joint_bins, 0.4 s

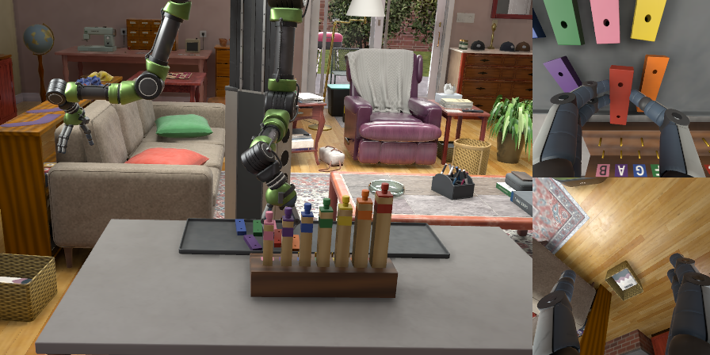R joints 55 13 78 -35 -112 -62, 275 -599 114, 0 0 -100, 100 0 0, 126, tips 0 -75 146, 12 74 147, -12 74 147. L joints 19 -1 82 -40 -86 -74, 411 414 43, 8 4 -100, -48 88 0, 22, tips 0 19 144, 12 -21 146, -12 -21 146. Torso joints 786. Base. Camera 1790 1197 722, -81 -49 -31, -53 85 3

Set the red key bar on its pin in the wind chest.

128 128 128 128 128 128 255 128 128 128 128 128 128 128 128 128 173 148 118 130 146 92 16 128 128 128 128 128 127 128 128 127 128 128 128 128
